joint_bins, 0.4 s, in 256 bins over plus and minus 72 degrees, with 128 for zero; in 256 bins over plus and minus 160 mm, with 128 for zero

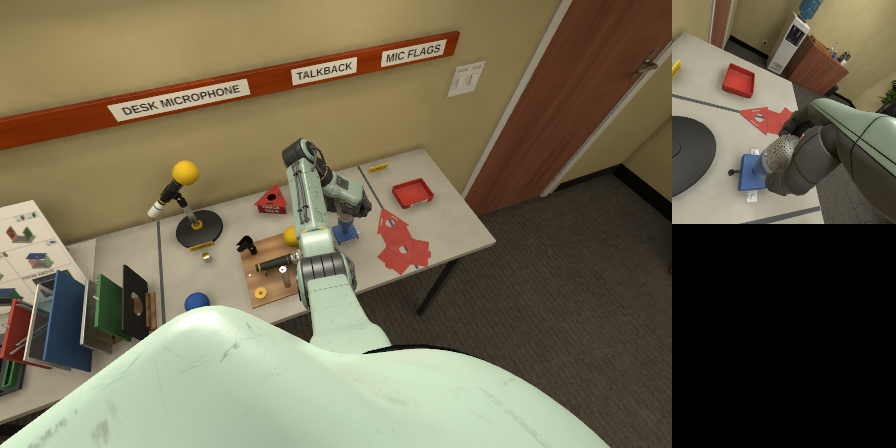R joints -58 39 58 -37 -106 101, 509 454 146, 1 1 -100, 64 -77 0, 65, tips 20 14 149, 31 97 150, 8 98 150, -13 48 79. Torso joints 806. Base. Head 46 55. Camera 80 53 915, 39 41 -82, 72 -69 0

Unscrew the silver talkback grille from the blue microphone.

130 143 100 137 123 161 143 128 128 128 128 128 128 128 128 128 128 128 128 128 128 128 128 128 128
